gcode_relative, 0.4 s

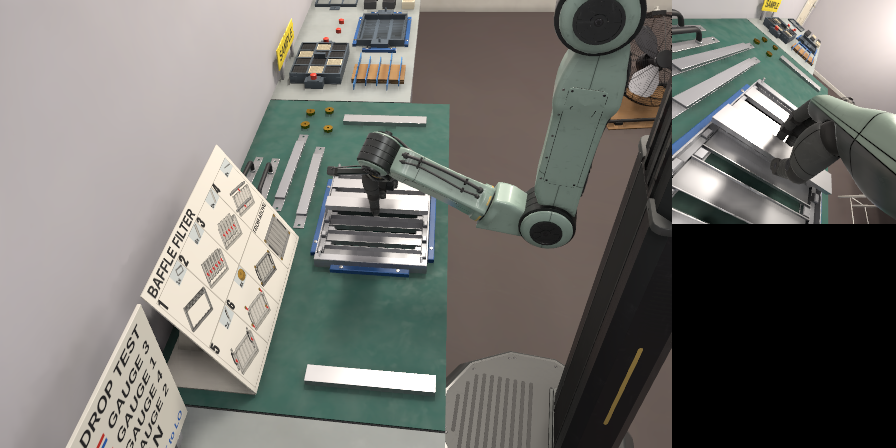R 447 -137 57, 0 0 -100, 13 -99 0, 31, tips 20 31 148, 30 81 150, 8 81 149, -13 51 67. Base. Camera 194 909 976, 24 -70 -67, -96 -27 -6

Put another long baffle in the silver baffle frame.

G91 G1 X-2.4 Y2.7 Z-6.4 A-8.0 B1.3 C0.3 S15.7
